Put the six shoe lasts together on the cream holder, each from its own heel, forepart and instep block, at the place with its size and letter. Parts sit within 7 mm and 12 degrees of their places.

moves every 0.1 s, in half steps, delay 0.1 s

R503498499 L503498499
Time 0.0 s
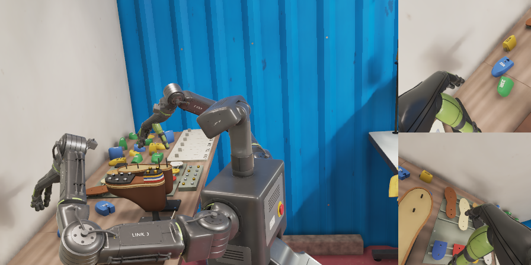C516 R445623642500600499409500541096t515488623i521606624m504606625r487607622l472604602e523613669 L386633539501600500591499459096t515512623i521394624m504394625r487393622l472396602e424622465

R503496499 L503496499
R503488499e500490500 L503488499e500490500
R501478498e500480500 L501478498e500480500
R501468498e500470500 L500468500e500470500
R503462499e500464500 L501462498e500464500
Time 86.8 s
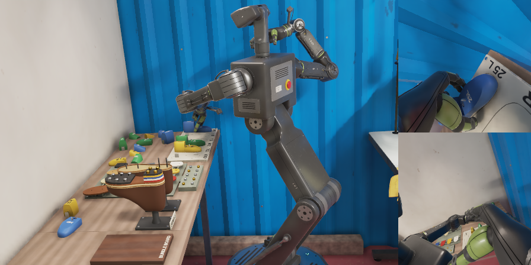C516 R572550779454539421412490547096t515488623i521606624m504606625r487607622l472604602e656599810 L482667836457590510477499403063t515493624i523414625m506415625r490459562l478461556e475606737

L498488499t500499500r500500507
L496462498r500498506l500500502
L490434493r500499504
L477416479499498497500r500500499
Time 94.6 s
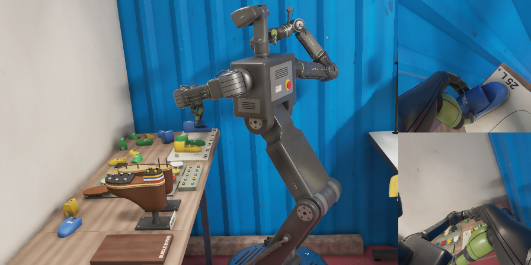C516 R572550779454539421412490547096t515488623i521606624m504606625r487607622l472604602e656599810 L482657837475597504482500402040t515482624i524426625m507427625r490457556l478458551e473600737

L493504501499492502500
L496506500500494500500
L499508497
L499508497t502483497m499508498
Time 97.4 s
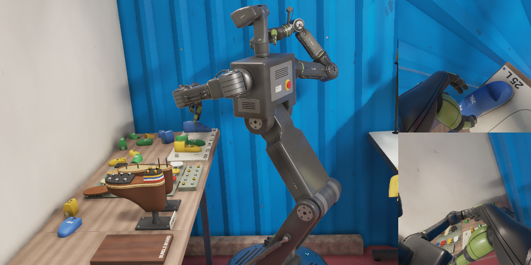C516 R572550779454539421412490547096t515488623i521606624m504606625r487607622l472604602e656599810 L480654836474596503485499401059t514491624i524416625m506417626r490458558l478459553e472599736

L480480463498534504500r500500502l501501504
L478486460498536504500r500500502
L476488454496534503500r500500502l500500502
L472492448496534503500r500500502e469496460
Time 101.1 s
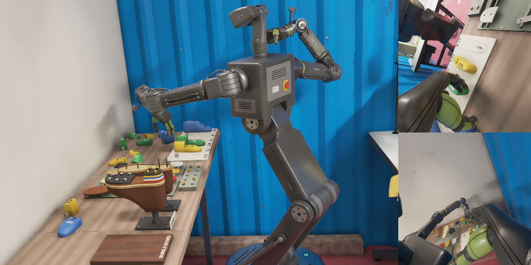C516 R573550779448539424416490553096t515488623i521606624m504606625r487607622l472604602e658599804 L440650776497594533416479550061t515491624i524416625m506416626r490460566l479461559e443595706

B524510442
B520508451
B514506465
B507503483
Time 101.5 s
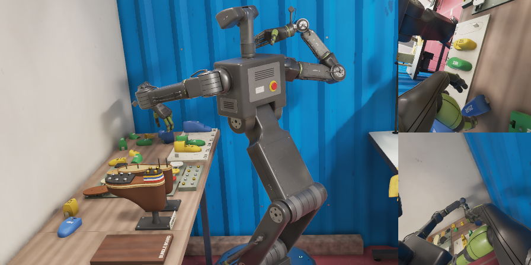C516 R571550782436539434426491567096t515488623i521606624m504606625r487607622l472604602e661599790 L439652801503594533426480564061t515491624i524416625m506416626r490460566l479461559e432595731

hold
hold
hold
hold
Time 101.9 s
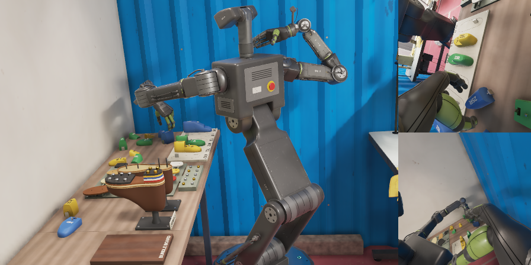C516 R572550781434539436428490569096t515488623i521606624m504606625r487607622l472604602e661599788 L441651805503594533428480566061t515491624i524416625m506416626r490460566l479461559e430595735

hold
hold
hold
hold
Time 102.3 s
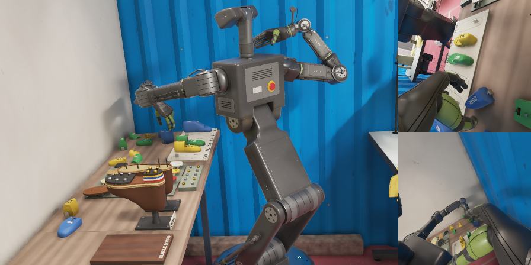C516 R572550782434539436428491569096t515488623i521606624m504606625r487607622l472604602e661599788 L441651805504594533428480566061t515491624i524416625m506416626r490460566l479461559e431595736

L500516496
L500536496
L500546496498500499500
L500546496
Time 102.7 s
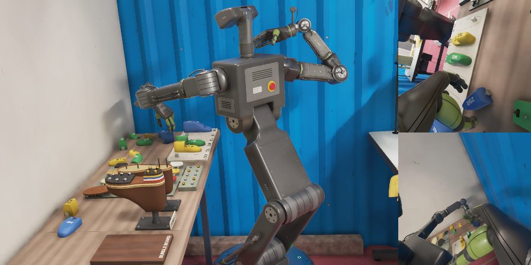C516 R572550781434539436428490569096t515488623i521606624m504606625r487607622l472604602e661599788 L441655805504594533428480566061t515491624i524416625m506416626r490460566l479461559e431597736

L501544498
L501540498
L499522497
hold
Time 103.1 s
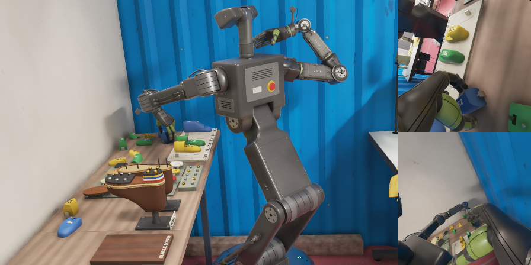C516 R572550782434539436428490569096t515488623i521606624m504606625r487607622l472604602e661599788 L441665805504595532428481566061t515491624i524416625m506416626r490460566l479461559e433601737

hold
hold
Lt500488500i500512500m501512500
hold
Lt500489500i500512500m500512500
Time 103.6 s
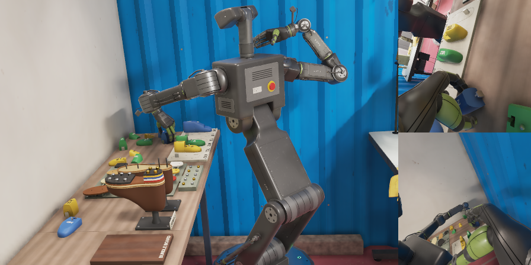C516 R572550782434539436428490569096t515488623i521606624m504606625r487607622l472604602e661599788 L441666804504595532428481566056t515489625i524418625m506418626r490460566l479461559e433602737

Li500499500
Lt500495499i499502500m500503499
Lt501484496i499507498m500507497r500500498l500500498
Lt502474493i499514497m500512495r500500497l501500497
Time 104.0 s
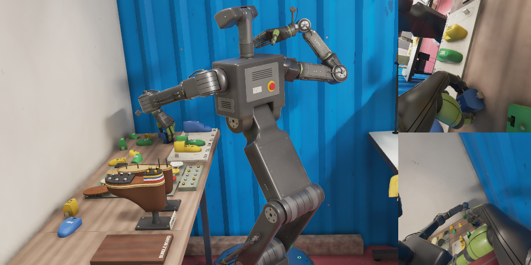C516 R572550781434539436428490569096t515488623i521606624m504606625r487607622l472604602e661599788 L441666804504595532428481566042t515483625i524425626m506427626r490460566l479461559e433602737

Lt502473493i499514497m499514495r500500497
L502498496t501472493i499515497m499515495r500500497l501499497
Lr500500497
Lt502472492r500500497l500500498
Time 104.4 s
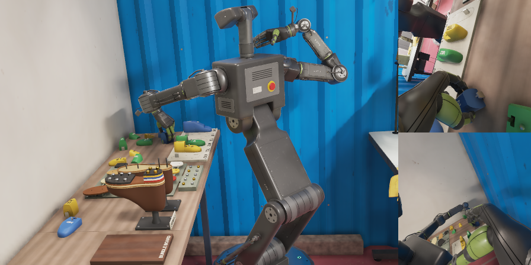C516 R572550782434539436428490569096t515488623i521606624m504606625r487607622l472604602e661599788 L441666804504595532428481566039t516481624i524427625m506428625r490460562l479460556e433602737

Lt502471492r500500497l500500498
hold
L501492498500496500500r500499497l500499498
L503482499500490500500
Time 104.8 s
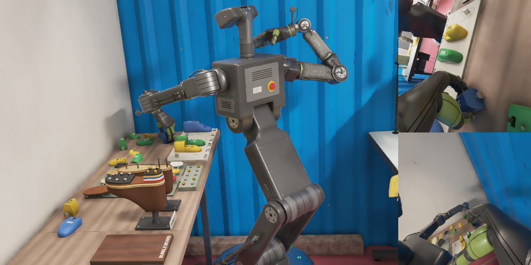C516 R572550782434539436428490569096t515488623i521606624m504606625r487607622l472604602e661599788 L441666804504595532428481566038t515481624i524427625m506428625r490460559l479460553e433602737

L506476501502482501500
L509482500502472501500r499499499l500499499
L512488499500466500500e488496476
L511492501501464498500e488496478
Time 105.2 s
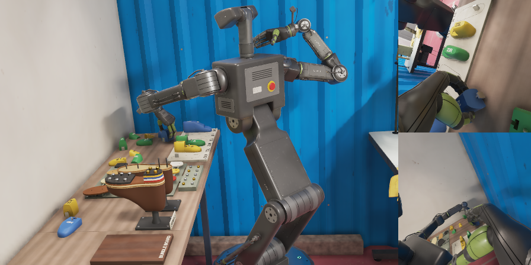C516 R572550782434539436428490569096t515488623i521606624m504606625r487607622l472604602e661599788 L442663805499595532419480556038t515481624i524427625m506428625r490459557l478459552e432601734

L512490504501464498500r500498499
L513492502500462500500
L516492504502464501500
L516492504502464501500
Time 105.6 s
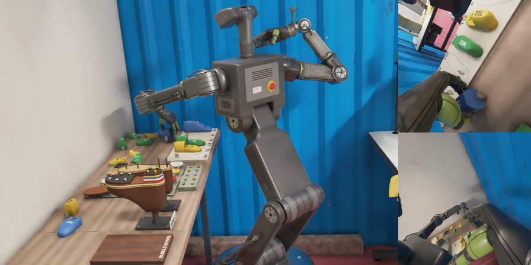C516 R572550782434539436428490569096t515488623i521606624m504606625r487607622l472604602e661599788 L444661806490595530407480531038t515481624i524427625m506428625r490457556l478458551e429601729

L518492505501464498500
L520492505501464498500
L521492506500464500500
L523492507500464500500
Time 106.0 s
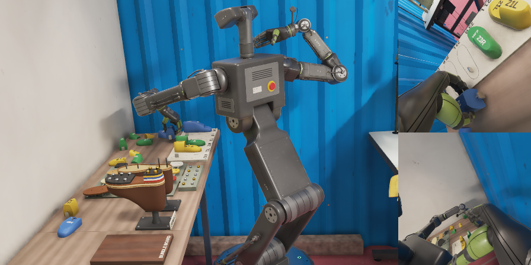C516 R572550781434539436428490569096t515488623i521606624m504606625r487607622l472604602e661599788 L448660807482595527402480505038t515481624i524427625m506428625r490457556l478458551e428602726

L523492507502464501500e495492493
L523492507502464501500e495488497
L524492510501462498500
L525494508501462498500
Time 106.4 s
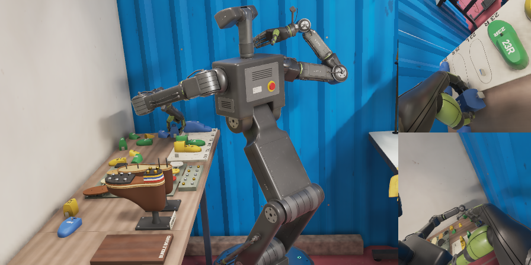C516 R572550781434539436428490569096t515488623i521606624m504606625r487607622l472604602e661599788 L453659809475594521405479478038t515481624i524427625m506428625r490457556l478458551e427601724

L523494507500464500500
L519494507500464500500
L519494507501464498500
L517494506502462501500
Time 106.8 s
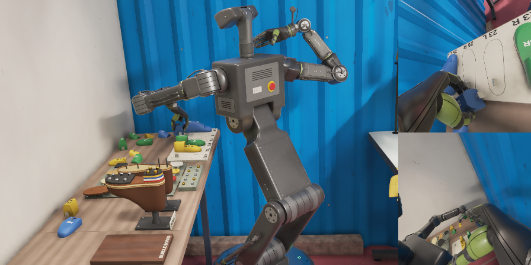C516 R572550781434539436428490569096t515488623i521606624m504606625r487607622l472604602e661599788 L457658811470595513414480453038t515481624i524427625m506428625r490457556l478458551e428600725

L517494506502462501500
L517494506500464500500
L517496506500464500500
L517496506500462500500
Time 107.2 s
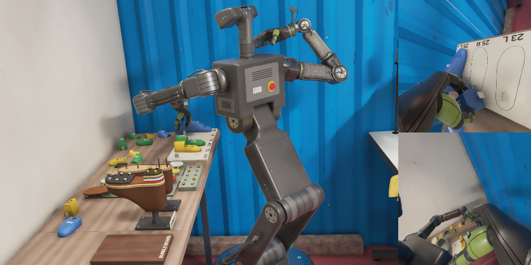C516 R572550781434539436428490569096t515488623i521606624m504606625r487607622l472604602e661599788 L461658813467594505430480431038t515481624i524427625m506428625r490457556l478458551e428601727

L517494506501462498500
L517494506501464498500
L515494505500464500500e511500523
L517494506500464500500e513500527
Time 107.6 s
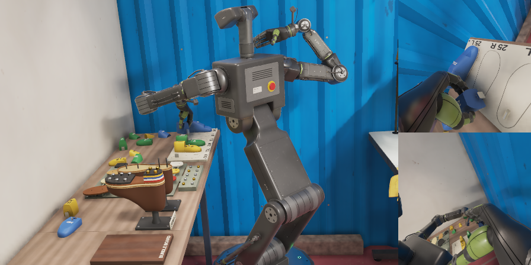C516 R572550782434539436428490569096t515488623i521606624m504606625r487607622l472604602e661599788 L465657815468595496452480415038t515481624i524427625m506428625r490457556l478458551e430602731

L515494505500462500500e514502525
L517496506500462500500
L515496505500466500500
L512494504500470500500
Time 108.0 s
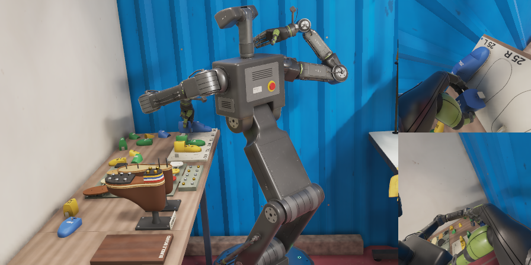C516 R572550782434539436428490569096t515488623i521606624m504606625r487607622l472604602e661599788 L469657816470594486477479405038t515481624i524427625m506428625r490457556l478458551e434603737

L508494502502480501500
L504496500502490501500
L501498498500498500500t503471492i498515496
L499498497
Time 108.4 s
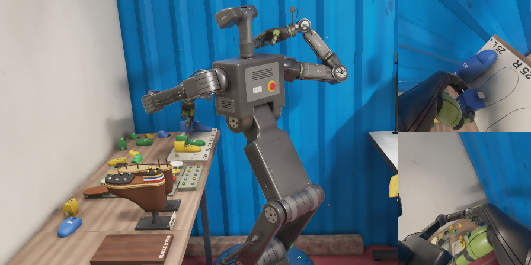C516 R572550782434539436428490569096t515488623i521606624m504606625r487607622l472604602e661599788 L471656817472594482493480402038t515481624i524427625m506428625r490457556l478458551e436604740

hold
L499500497
L499504497
L499508497501500498500
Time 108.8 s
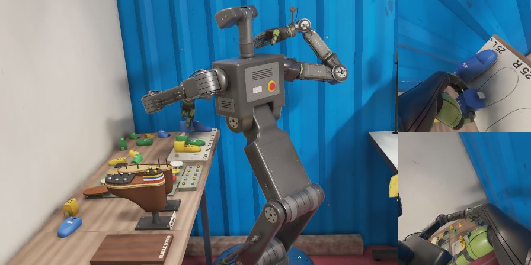C516 R572550781434539436428490569096t515488623i521606624m504606625r487607622l472604602e661599788 L470657817472594482493479402038t515481624i524427625m506428625r490457556l478458551e436604740

L499510497
L499510497
L499508497
L499508497
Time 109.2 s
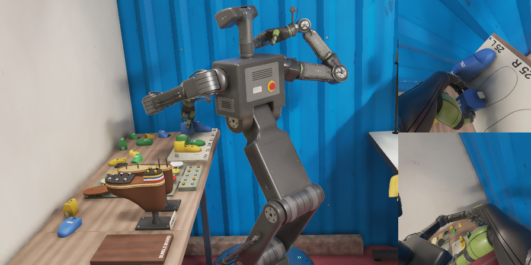C516 R572550781434539436428490569096t515488623i521606624m504606625r487607622l472604602e661599788 L470659817473595483492480402038t515481624i524427625m506428625r490457556l478458551e436605740

L499510497
L499510497
L500510496
L500508496
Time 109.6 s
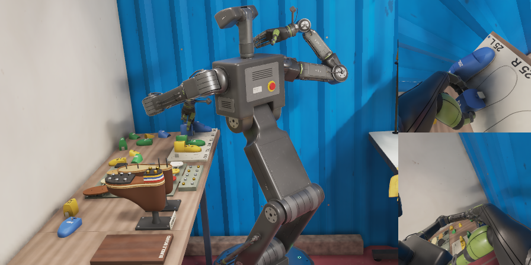C516 R572550782434539436428490569096t515488623i521606624m504606625r487607622l472604602e661599788 L470662817473595483492480402038t515481624i524427625m506428625r490457556l478458551e437606740

L500508496
hold
hold
L499498497500500500500
hold
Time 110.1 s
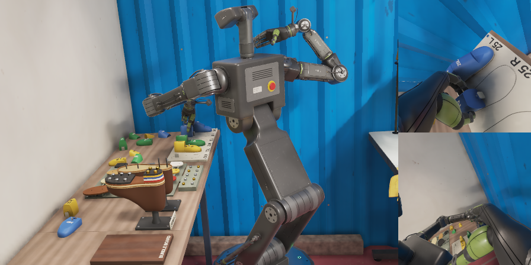C516 R572550781434539436428490569096t515488623i521606624m504606625r487607622l472604602e661599788 L470663817473595483492480402039t515481624i523427625m506428625r490457556l478458551e437607739

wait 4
Lt501484497i499508499m500508498
L499496497t500498500i500501500m500501500
Lt500502500i500498500m500498500
Lt500504500i500496500m500496500
Lt500506500i500494500m500493500r500501502l500501501
Li500494500m500494500r500502504l501502503
Lt500502500i500497500r500503505l500501503
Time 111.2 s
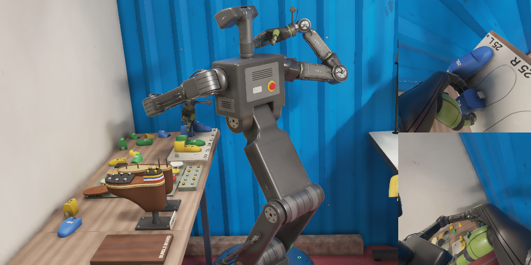C516 R572550781434539436428490569096t515488623i521606624m504606625r487607622l472604602e661599788 L470663817473595483492480402050t515486624i524421625m506422626r490458557l478459552e437607739

L497496496t500504500i500495500m500495500r500501506l501501505
L483482494503498499500t500514500i500485500m500482499
L463468488504496500500i500486500m500484500r500500504l501501504
L436468481506494501500m500490500
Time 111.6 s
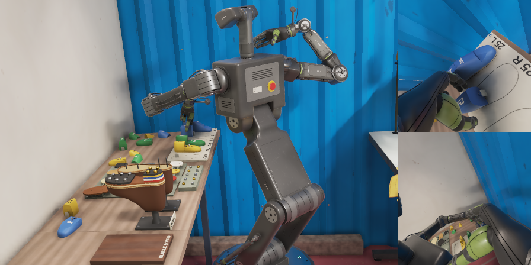C516 R572550782434539436428490569096t515488623i521606624m504606625r487607622l472604602e661599788 L468661816473595484493481402071t515496625i524410626m506409625r490459563l479460557e436606738

L412476476506494501500m500499500r500500502l500500502
L399482474504494500500r500500501l500500501
L397484473504494500500
L399486474505494498500
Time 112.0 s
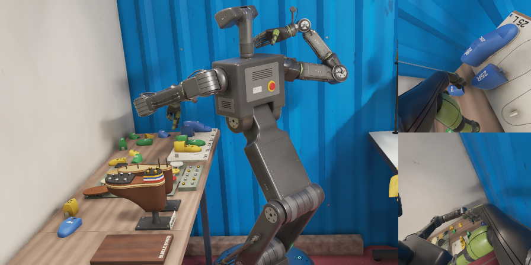C516 R572550781434539436428490569096t515488623i521606624m504606625r487607622l472604602e661599788 L449656812474595486498485401082t515502624i524405625m506404625r490460566l479461559e429603727

L399486474507494499500e477478444
L400488472506492501500
L400486472506492501500
L400488472506492501500
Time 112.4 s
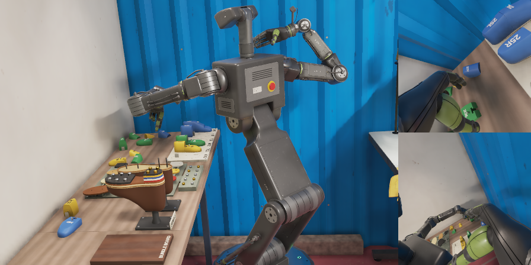C516 R572550781434539436428490569096t515488623i521606624m504606625r487607622l472604602e661599788 L427653806474596489503489401082t515502624i524405625m506405625r490460566l479461559e424599715

L399488474506492501500
L399488474506492501500
L399488474506494501500
L402488473507494499500
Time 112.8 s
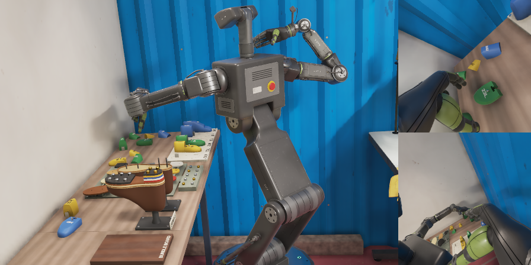C516 R572550781434539436428490569096t515488623i521606624m504606625r487607622l472604602e661599788 L405651801475596492509494401082t515502624i524405625m506405625r490460566l479461559e423597706

L403488474507492499500
L418488476506492501500e497490492
L437490482505496503500e497490496
L466492492504498502500
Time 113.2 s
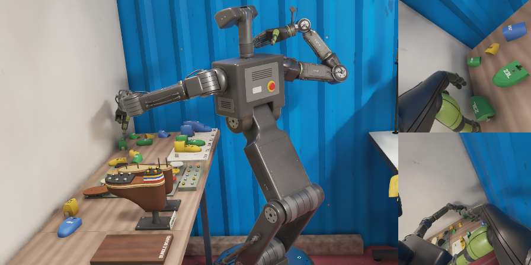C516 R571550781434539436428490569096t515488623i521606624m504606625r487607622l472604602e661599788 L385649796475597495514499401082t515502624i524405625m506405625r490460566l479461559e422596703

L490498497
hold
hold
hold
hold
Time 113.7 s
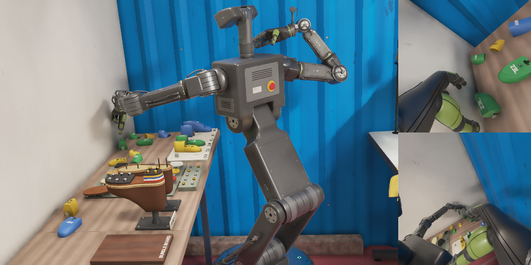C516 R572550781434539436428490569096t515488623i521606624m504606625r487607622l472604602e661599788 L383649796475597496515500401082t515502624i524405625m506405625r490460566l479461559e422595703

L503498499
L504498500
hold
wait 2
L501518498
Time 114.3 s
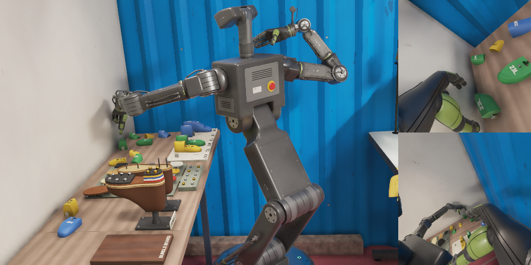C516 R572550781434539436428490569096t515488623i521606624m504606625r487607622l472604602e661599788 L383649796475597496515500401082t515502624i524405625m506405625r490460566l479461559e422595703

L501538498497500501500
L502548496
L501546498
L501546498
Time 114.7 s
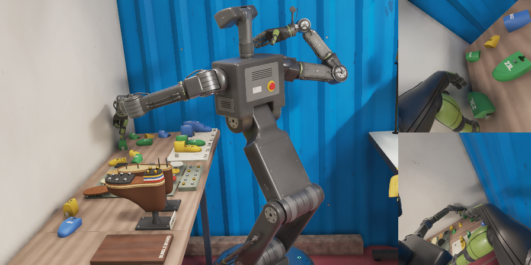C516 R572550781434539436428490569096t515488623i521606624m504606625r487607622l472604602e661599788 L383657796474597495515498401082t515502624i524405625m506405625r490460566l479461559e423598704

L501540498
L501524498
hold
L501498498
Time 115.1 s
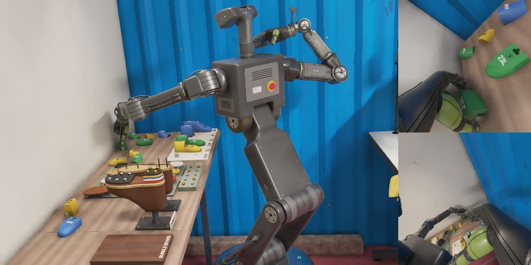C516 R571550781434539436428490569096t515488623i521606624m504606625r487607622l472604602e661599788 L383664796474597495515499401082t515502624i524405625m506405625r490460566l479461559e424602705

L501498498
Lt500494500i500506500m500506500
Lt500488500i500512500m500512500
Lt500489500i500512500m500512500
Lt500489500i500511500m500512500
Lt500491500i500505500m500505500
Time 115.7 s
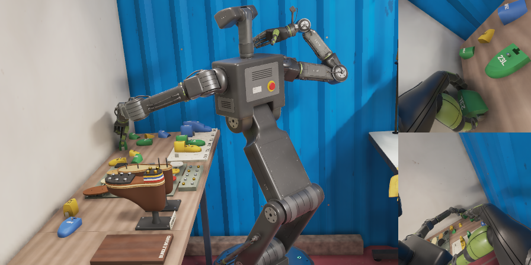C516 R571550781434539436428490569096t515488623i521606624m504606625r487607622l472604602e661599788 L383664795474597495515499401062t515492625i524415625m506415625r490460566l479461559e424602705

Lt500497500i500505500m500505500
Li500501500m500502500
Lt501493500i500504500m500504499r500500498l500500498
Lt501486498i499506499m500506498r500500497l501500497
Lt501486498
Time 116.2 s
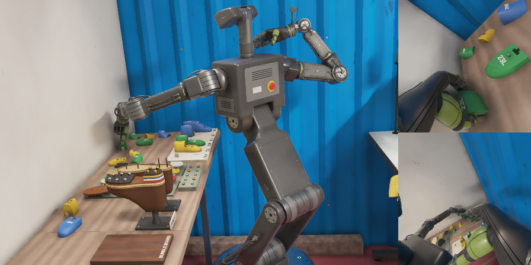C516 R572550781434539436428490569096t515488623i521606624m504606625r487607622l472604602e661599788 L383664796474597495515499401054t515489625i524420626m506420626r490460565l479461559e424602705

Lt501485498i499508499m500508498r500500497l501499497
Lr500500497
Ll500500498
Lt500485498r500500497l500500498
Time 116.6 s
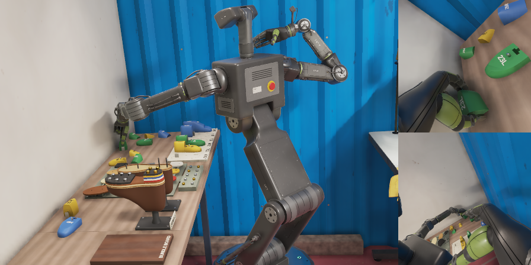C516 R571550781434539436428490569096t515488623i521606624m504606625r487607622l472604602e661599788 L383664795474597495515499401052t515487624i524421625m506420625r490460561l479460555e424602705

hold
Lr500499497l500499498
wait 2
Li499508499r500499499l500499499
L498496499
hold
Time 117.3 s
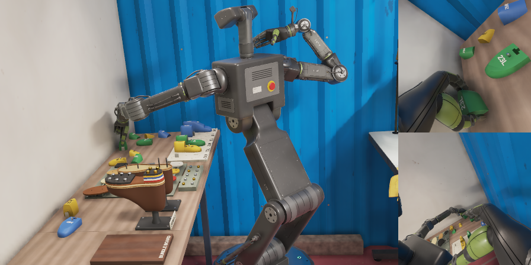C516 R571550781434539436428490569096t515488623i521606624m504606625r487607622l472604602e661599788 L383664795474597495515499401052t515487624i524421625m506420625r490458557l478459552e424602705

L501496498r499499499l500499499
hold
L506494496500498500500
L511488496500490500500
